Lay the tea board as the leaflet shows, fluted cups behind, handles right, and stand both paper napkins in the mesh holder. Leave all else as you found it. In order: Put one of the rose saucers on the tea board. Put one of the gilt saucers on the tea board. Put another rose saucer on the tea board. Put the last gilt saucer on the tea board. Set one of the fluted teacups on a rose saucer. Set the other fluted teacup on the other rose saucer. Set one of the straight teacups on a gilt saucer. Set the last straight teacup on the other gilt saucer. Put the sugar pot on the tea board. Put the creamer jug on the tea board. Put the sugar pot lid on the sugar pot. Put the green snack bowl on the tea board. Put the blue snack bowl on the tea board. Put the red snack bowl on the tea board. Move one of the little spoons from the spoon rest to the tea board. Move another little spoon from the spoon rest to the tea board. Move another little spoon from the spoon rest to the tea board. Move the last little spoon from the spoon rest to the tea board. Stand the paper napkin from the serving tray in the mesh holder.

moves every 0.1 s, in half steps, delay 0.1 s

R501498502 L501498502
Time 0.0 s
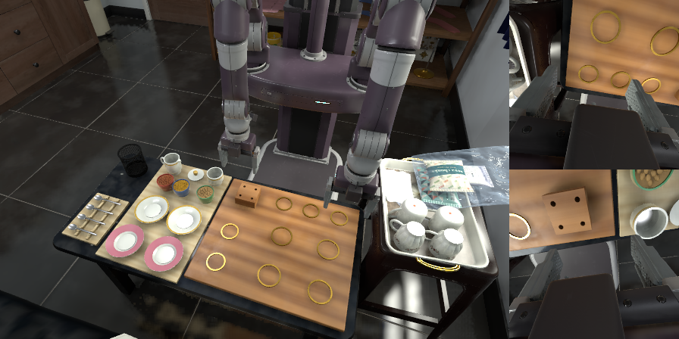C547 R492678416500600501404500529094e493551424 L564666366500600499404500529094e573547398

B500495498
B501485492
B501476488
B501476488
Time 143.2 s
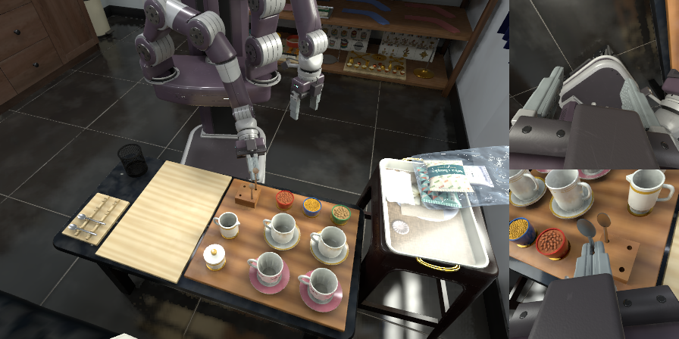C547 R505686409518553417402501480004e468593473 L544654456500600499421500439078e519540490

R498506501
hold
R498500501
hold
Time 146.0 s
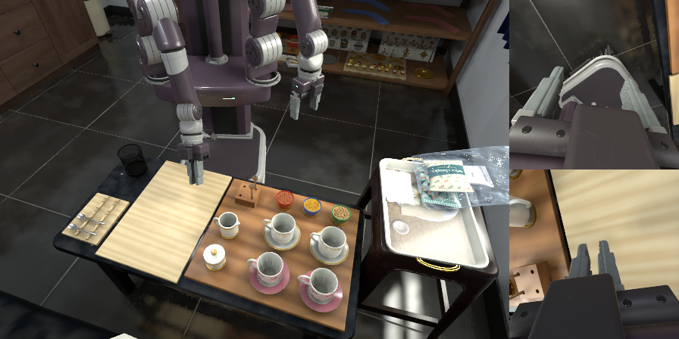C547 R454690409505587450413528540015e439578464 L544654456500600499421500439078e519540489

R393502481535554469500
R395502476532554468500
R401502473528554467500
R401500469525554466500e422500447 Le500502500
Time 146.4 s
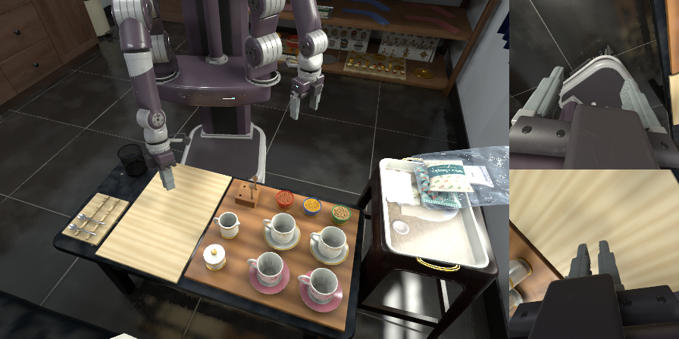C547 R432691405511595469442531575015e423576458 L544654456500600499421500439078e519540489

R403498464521552468500
R405500459518548471500
R406500454515546472500
R408500455513546473500
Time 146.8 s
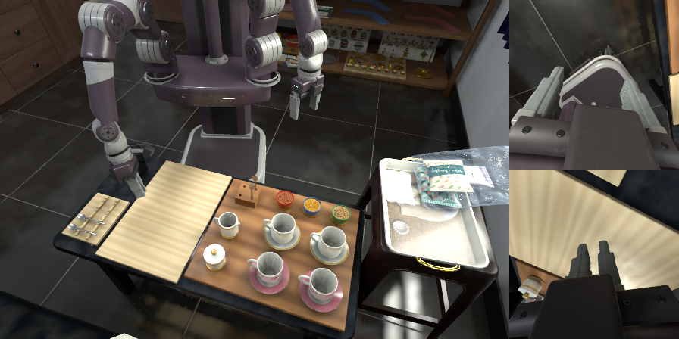C547 R410691396526594478487526596015e402579446 L544654456500600499421500439078e519541490

R408502455511544474500
R407506456508540477500
R409510457508534482500
R416514463505526487500
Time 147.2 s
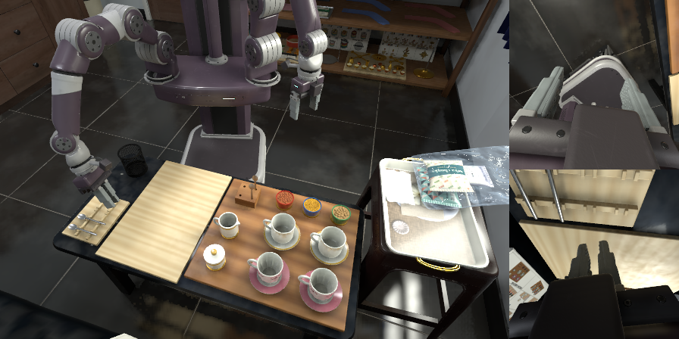C547 R390692386536590476519518597015e387588443 L544654456500600499421500439078e519541490

R425518470503518490500
R443518478500512496500
R464514486499508498500
R483506494
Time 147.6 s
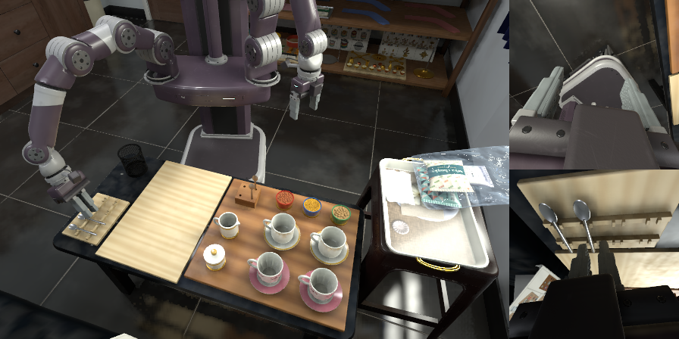C547 R377696382538589475530514594015e379597441 L544654456500600499421500439078e519541490

hold
hold
hold
R502498499500500500500
R502500499
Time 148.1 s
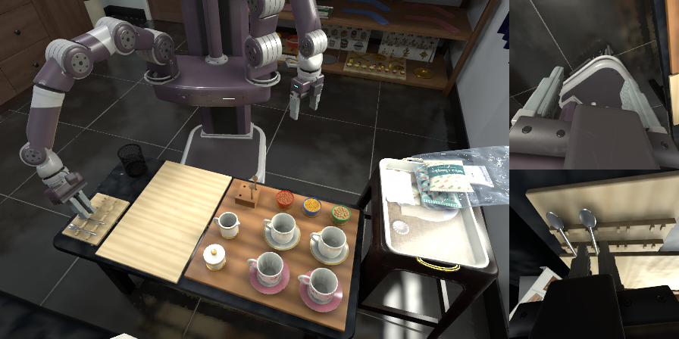C547 R377697381538589474530515594015e379598441 L544654456501600499421500439078e519541490

R506508498
R510516494
R512520493
R511518495
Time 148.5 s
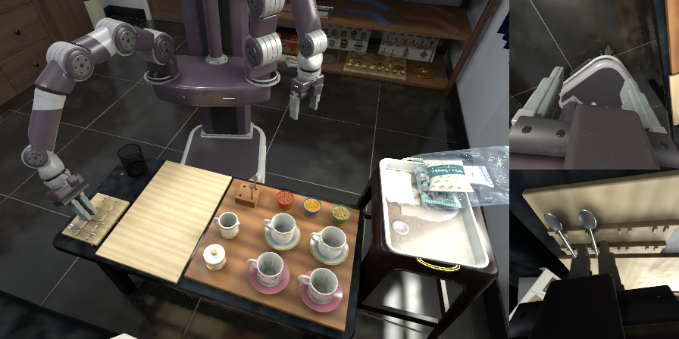C547 R378699381538589474531514594015e379600440 L544654456501600499421500439078e519541490

R506510498
R502502499498502501485
hold
hold
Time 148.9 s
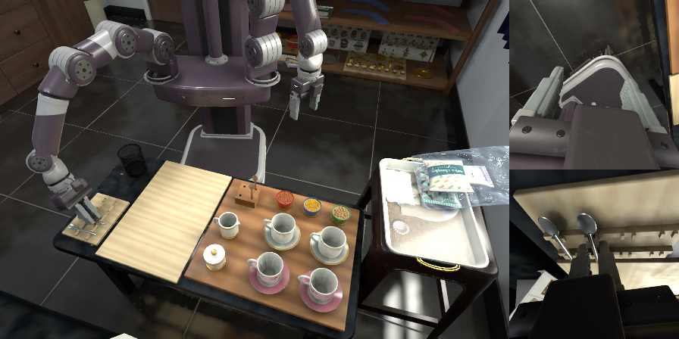C547 R379701380537589473531515594005e380602440 L544654456501600499421500439078e519541490

hold
R501494502
R501476502
R505456502500498500500
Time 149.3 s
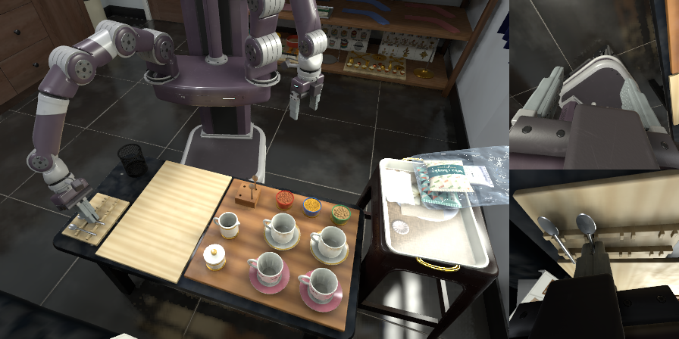C547 R379701380537589473531515594004e380600440 L544654456501600499421500439078e519541490

R520436507497492508500
R537428511493486514500
R561432516489478520500
R577448520486472525500
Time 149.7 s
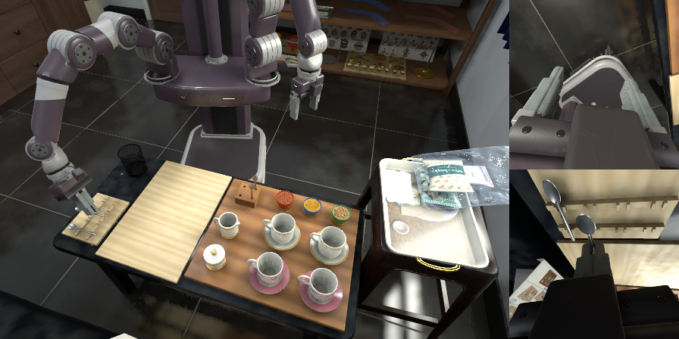C547 R384688381533590472524521595004e387585443 L544654456501600499421500439078e519541490

R591466521483464533500
R598482523478458537500
R600492524475456538500
R600494524475454538500
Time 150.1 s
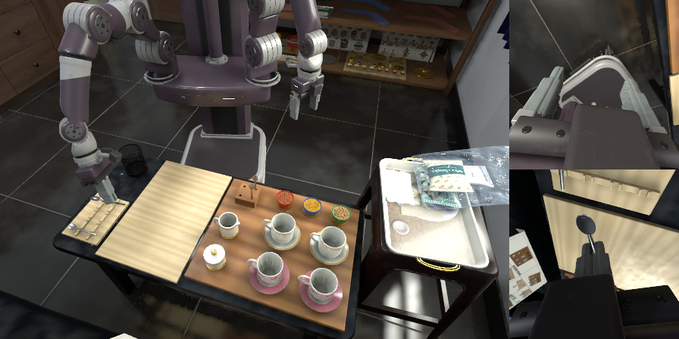C547 R404682385518592465490537593004e404574449 L544654456501600499421500439078e519541490

R599496525475454540500
R598496523473454539500
R600496524471452540500
R602494523471450540500
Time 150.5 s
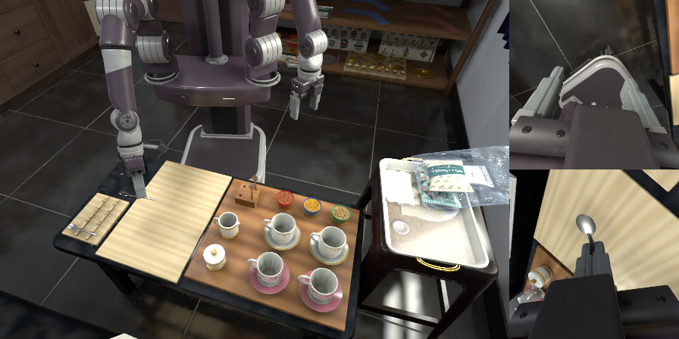C547 R425681389505587452449544574004e420576461 L544654456501600499421500439078e519541490

R603494521470450538500
R605494520468452537500
R608494521467452535500
R606494522467454535500
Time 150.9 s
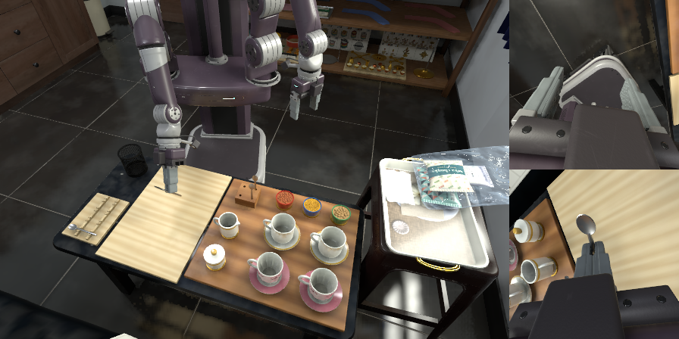C547 R444681393501577436419538544004e429579468 L544654456501600499421500439078e519541490

R608494521466454533500
R608494521467456531500
R609498523466460529500
R604502522467462526500
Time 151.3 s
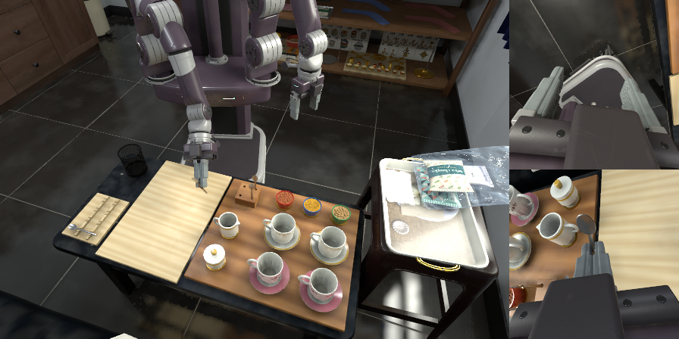C547 R467679397507561421402520507004e441585471 L544654456501600499421500439078e519541490

R595510522473470519500
R581516519481478512500
R559516513490486506500
R537512506494492502500
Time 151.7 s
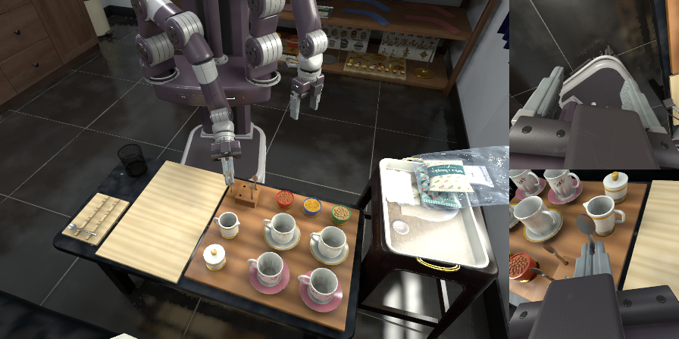C547 R487681402517546413402503483004e453593473 L544654456501600499421500439078e519541490

R519506503496496502500
R505502502
hold
hold
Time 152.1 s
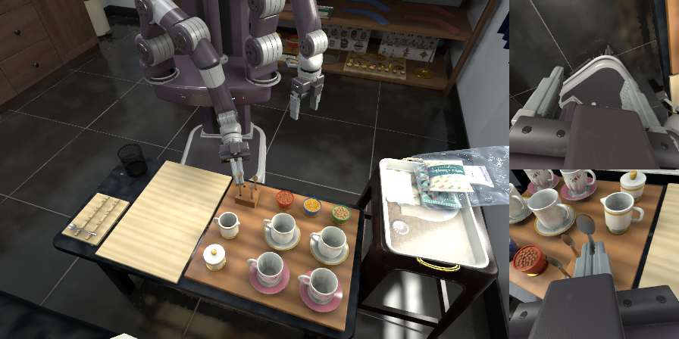C547 R492683403519543412402501479004e456597473 L544654456500600499421500439078e519541490

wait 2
R497504499502500499500
R497508499
R497510499
R497510499
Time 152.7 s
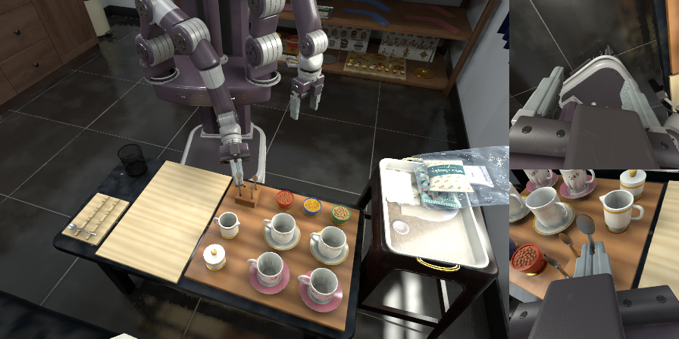C547 R492685402519544412402501479004e456598472 L544654456500600499421500439078e519541490

R498510501
R498510501
R500508500
hold
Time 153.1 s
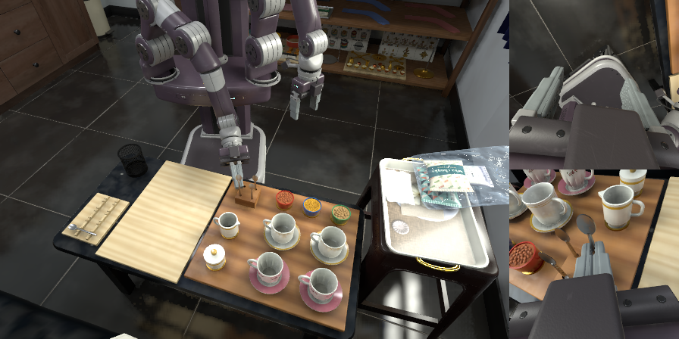C547 R492687402519544412402501479004e457600472 L544654456500600499421500439078e519541490

hold
R498498501
hold
R498504501
R498516501
R498522501
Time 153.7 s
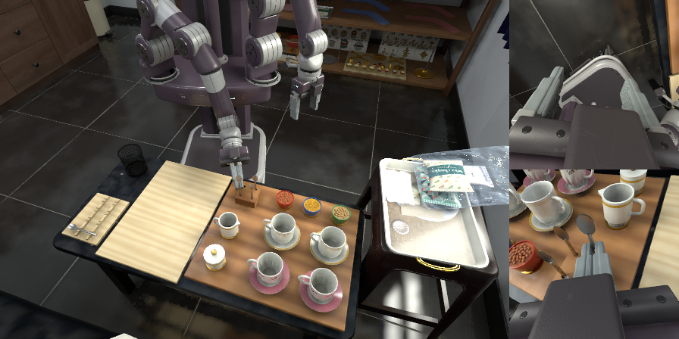C547 R492688402519544412402501479004e457600472 L544654456500600499421500439078e519541490

R500524500
R500516500
R498508501
R498500501500500500514
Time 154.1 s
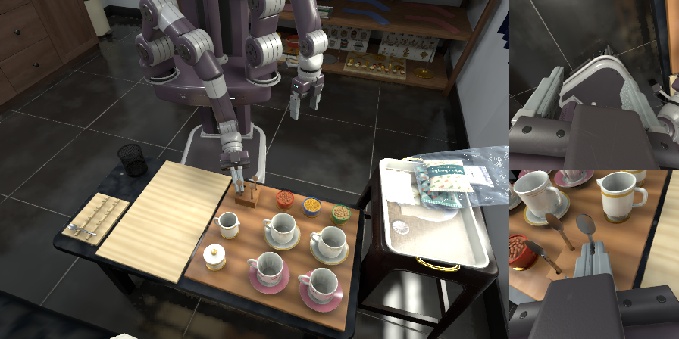C547 R492693402519544412402501479004e458604471 L544654456500600499421500439078e519541490

R498500501500500500510
hold
hold
hold
